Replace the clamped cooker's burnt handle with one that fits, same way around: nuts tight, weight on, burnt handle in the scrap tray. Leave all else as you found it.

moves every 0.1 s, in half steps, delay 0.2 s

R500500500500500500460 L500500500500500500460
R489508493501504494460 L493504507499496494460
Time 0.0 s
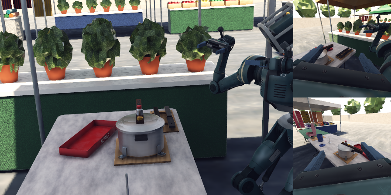C517 R578596758433506426427478565110e602666813 L613596658430507571570526567110e659660587

R470522478505510485460 L482512516499488487460
R455536464510516478461 L471518522498478478500
R445544456513520471500 L465524526497470469500
R438548453514522466500 L459524530496468467500
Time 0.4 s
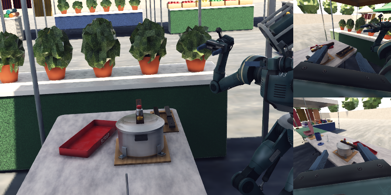C517 R573599755430513430429482568085e603665814 L610598661427512567568522570084e658657586

R437552454513524464500 L461526531495468465500
R437552454514524466500 L462528530497466464500
R438550453514524466500 L464528529497466464500
R438548453514524466500 L465532526498468466500
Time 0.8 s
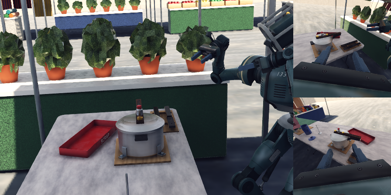C517 R560610745426538444437492577059e605650822 L601603668419534547553509584066e648639586

R440548452513524464500 L468538524495468465500
R441550454513524464500e489326460 L471544522495468465500e464432541
R441548454514522466500e473348432 L477550519497468464500e484426531
R448542457512520469500 L480554513497468464500e491432527
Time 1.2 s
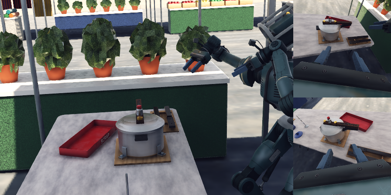C517 R548619736430559460449498586059e606616825 L595610673421554528534502594066e635623595

R459534464508518474500 L486556508497468464500e492440529
R474522476506512482500 L491554505497470469500e496450524
R488508488 L496544500499476475500e500460519
L499528498499486484500e502476511
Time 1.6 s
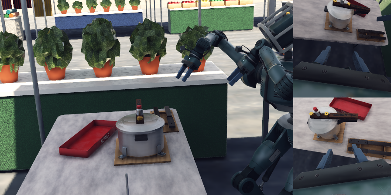C517 R536629727442578477464500593059e599590810 L590623676435576505507499600066e632609602

hold
L501502502499500498500
hold
L500500500500500500500
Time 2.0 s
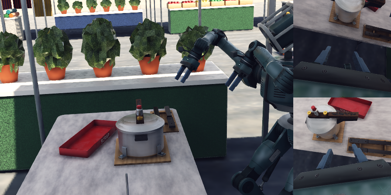C517 R536629726443579478464500593059e598588807 L590628676443582499498500600066e632603604

hold
R499498506
R496496512498504501500
R494494520498506501500e512502512
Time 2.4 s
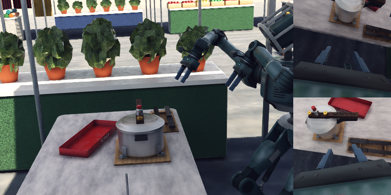C517 R536629726443579478464500593059e598588807 L590628676443582499498500600066e632603604

R493492528497508502500e516502514
R492488533497510502500e517506520
R492488540496512500500e518510522
R491488546494514501500e523514526
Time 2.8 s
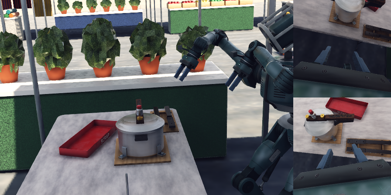C517 R534628731441578479469502595059e600589809 L590628676443582499498500600066e632603604

R491488550491514501500e525518529
R493490554491514501500e525524529
R494492555490516499500e525526529
R496496554490516499500e523532530
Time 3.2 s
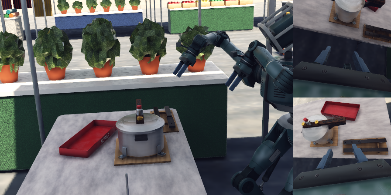C517 R533625741438576481478507597059e605592815 L590628676443582499498500600066e632603604

R497498553487516498500e521536530
R499504548486514497500e520540528
R500508542486512497500e515544524
R500512535485510495500e511548521
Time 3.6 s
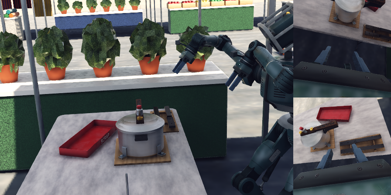C517 R532624753437575481490516598059e610599821 L590628676443582499498500600066e632603604

R502514527485508495500e507550519
R502518518485506495500e499554514
R501520509487504494500e491554508
R500524500489500493500e485550502
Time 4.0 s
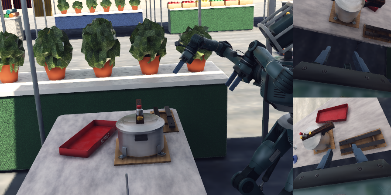C517 R532627760438575476497528596059e612610826 L590628676443582499498500600066e632603604

R500526488493496493500e481548500
R501524478496494493500e471546492
R501524471499492494500e467546488
R501520464501490497500e463538483 Le501498502
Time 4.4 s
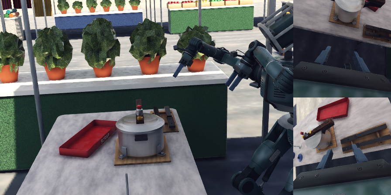C517 R532631760441575471498535594059e609621827 L590628676443582499498500600066e632603604

R502514457503488498500e459530478
R504508449506484499500e454522472 Le500498500
R503508447507484500500e455512473
R503502451509486504500e459506471
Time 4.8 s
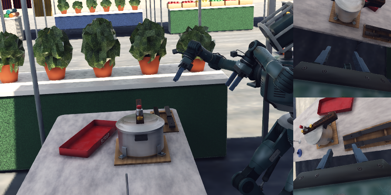C517 R532636751447578466491534593059e601629824 L590628676443582499498500600066e632603604

R506496452512486504500e459498471
R507492454512486504500e460492469
R506490456513486506500e465486470 Le501502502
R506488461514488508500e468482471 Le501500502
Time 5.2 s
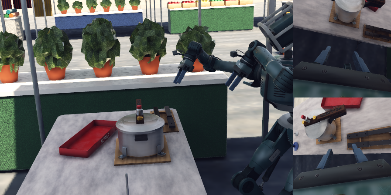C517 R533636741449579466481528594059e592630817 L590628676443582499498500600066e632602604

R507486465514490508500e472478470
R504486469514490508500e476478472
R505488474514492508500e480474475
R504488479511494507500e485476479
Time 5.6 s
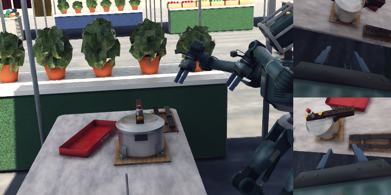C517 R535633732447580471471515594059e585627811 L590628676443582499498500600066e632603604

R504486483510494505500e488480484
R503490486510496505500e489484486
R503492489508496505500e493486488
R502492492505498504500e497488495
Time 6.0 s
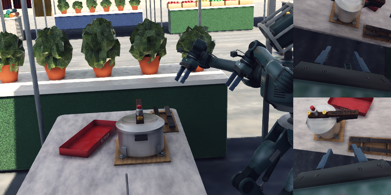C517 R535631728445580475466506594059e581622806 L590628676443582499498500600066e632603604

R502494496504500502500
hold
hold
hold
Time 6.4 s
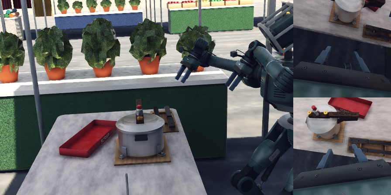C517 R536629726443579478465500594059e580619804 L590628676443582499498500600066e632603604

B502499500
B509498498
B520495497
B531492495
L497502499 B540489494
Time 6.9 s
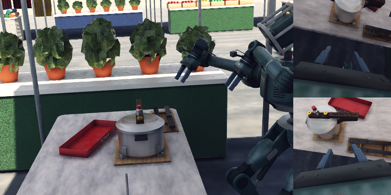C517 R535629726443579478465500594059e579619804 L589628676442582499498500600066e631603604

B548487492
B555486491
R497502499 B560484490
B563483490
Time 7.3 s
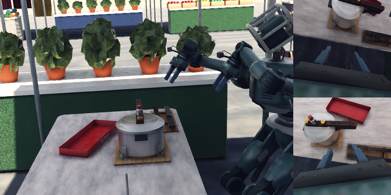C517 R518629726442579479467500594059e564619803 L571628675442582500500500600066e612603602

B565482489
B565483489
B563483490
B560484491
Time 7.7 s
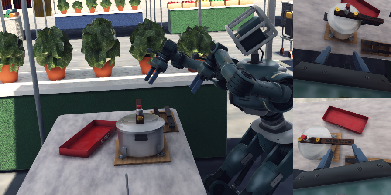C517 R495629727442579481469500595059e539619802 L546628674443582501503500600066e581603600

B555485491
B549487492
B541489493
B532492495
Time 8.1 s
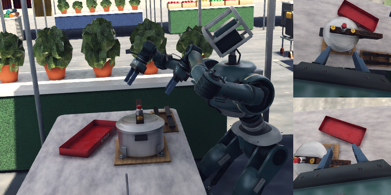C517 R465630728442579483472500596059e515619802 L514628674443582503506500600066e551603599

B522495496
B512497498
hold
hold
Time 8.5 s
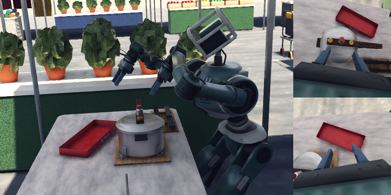C517 R451630729441579484474500596059e502619802 L500628674443582504508500600066e534603598

hold
hold
hold
hold
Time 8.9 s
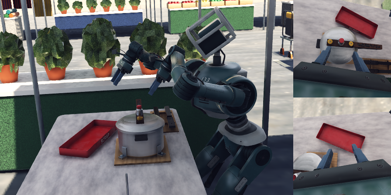C517 R449629729441579484474500597059e501619802 L498628674443582504508500600066e533603598

L490518499500500500487
L477536500
L468552501
L463560501
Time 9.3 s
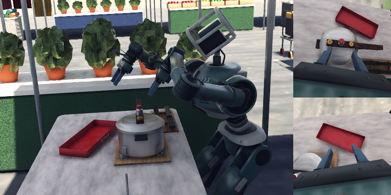C517 R449629729441579484474500597059e501619802 L497629674443582504508500600060e533604598

L461566501
L462564500500502500500
L465556500
L469548500
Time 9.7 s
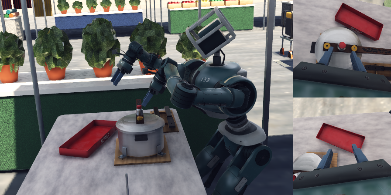C517 R449629729441579484474500597059e501619802 L490642674443582504508500600053e531611598

L477536500
L484522501
L494508501
L498502501
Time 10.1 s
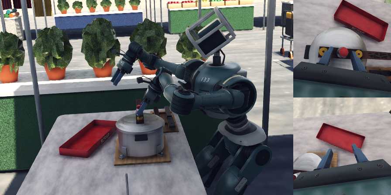C517 R449629729441579484474500597059e501619802 L482653674443582505509500600053e529618598

hold
hold
L500500500500500500460
L502500499500500500460
L502500499500500500460
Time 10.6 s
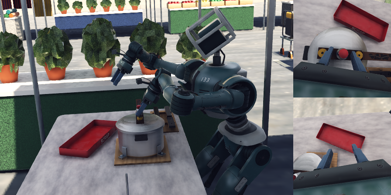C517 R449629729441579484474500597059e501619802 L482654674443582505509500600053e529619598

L500500500500500500460
L500500500500500500465
hold
L500492500
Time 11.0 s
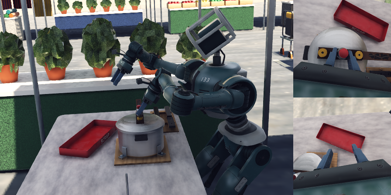C517 R449629729441579484474500597059e501619802 L482654674443582505509500600031e529619598

L500476500
L498458497
L496446490
R509502485501502497482 L489452462
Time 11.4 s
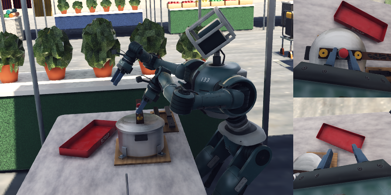C517 R449630729441579484474500597059e501619802 L482651674443582505509500600031e529618598

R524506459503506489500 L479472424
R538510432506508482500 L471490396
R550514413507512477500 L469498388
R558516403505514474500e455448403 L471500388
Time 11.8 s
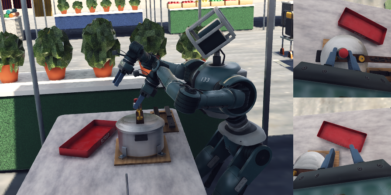C517 R451630725444581485476501597045e498618799 L480643666443582505509500600031e533615593

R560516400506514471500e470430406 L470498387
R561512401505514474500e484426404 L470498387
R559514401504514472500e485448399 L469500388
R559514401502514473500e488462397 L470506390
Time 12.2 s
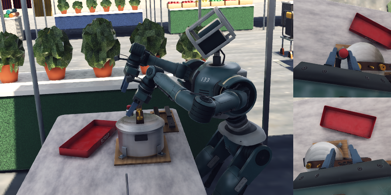C517 R465634702462592495486500599041e488608779 L472642638443582505509500600031e546620580

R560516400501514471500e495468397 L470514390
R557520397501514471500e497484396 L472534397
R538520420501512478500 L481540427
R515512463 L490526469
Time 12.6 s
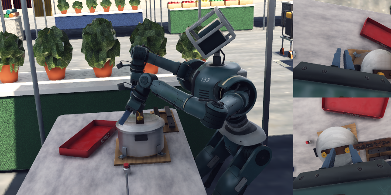C517 R477637680481598500497500600041e486598757 L465645615443582506509499600006e556623573

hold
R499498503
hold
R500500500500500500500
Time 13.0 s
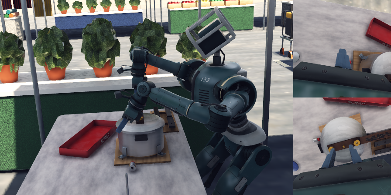C517 R481639673488599501502500600041e486598746 L463649608443582505509500600000e559626571

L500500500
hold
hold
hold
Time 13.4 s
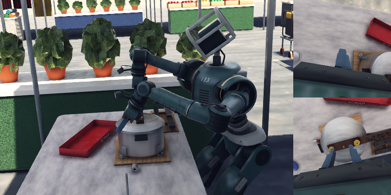C517 R481639673488599501501500600041e485598746 L463649608443582505509500600000e559626571

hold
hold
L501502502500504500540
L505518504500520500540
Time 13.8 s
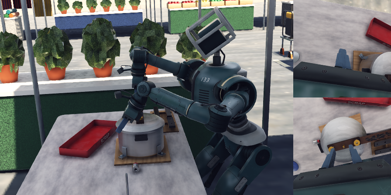C517 R481639673488599501501500600041e485598746 L463649608443582505509500600000e559626571

L511536507499538498540
L520554509499556498540
L524562513499570498540
L526566512499576498535
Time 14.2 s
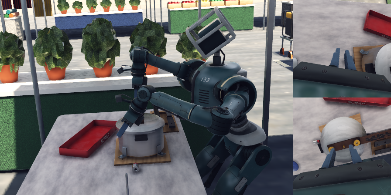C517 R481639673488599501501500600041e485598746 L465655609446583516528500596020e560629570

L526568512499578498500
L528568511499578498500
L528568511496578498500
L529566508496578500500
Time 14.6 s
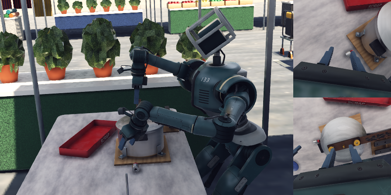C517 R481639673488599501501500600041e485598746 L471669612464583542575499566056e563636569

L530566507497576499500
L526556505497566499500
L518542503497550499500
L510524501498528501500
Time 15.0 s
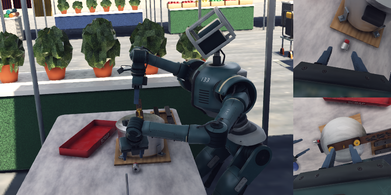C517 R481639673488599501501500600041e485598746 L477683613492584553599499516059e557642573

L504508500
hold
L500498500500500500500
hold
